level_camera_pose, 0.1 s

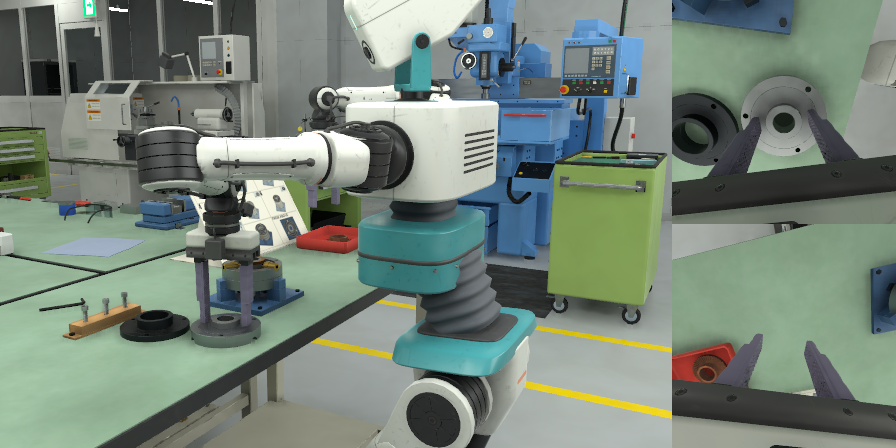R -31 277 1697, 0 100 0, -77 0 -64, 64. L -211 420 1210, 0 100 -1, 97 0 -25, 72. Base. Camera 1256, 0 20 98, 100 0 0
R492569674500600500423500436064 L447605552500600499597500475072 B500500500

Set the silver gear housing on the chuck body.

R492569674500600500423500436065 L447605552500600499597500475032
